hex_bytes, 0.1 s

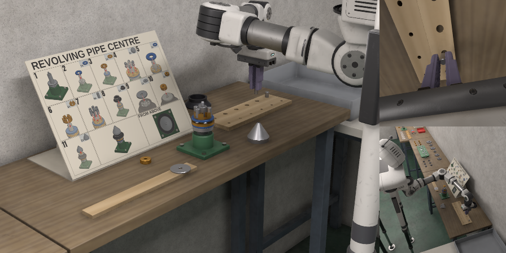R 191 597 1838, -1 100 0, -76 -1 65, 11. Base. Camera 1524, -1 37 93, 100 2 0

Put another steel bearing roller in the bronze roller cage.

8F77D175080D7ED73EF01800800800
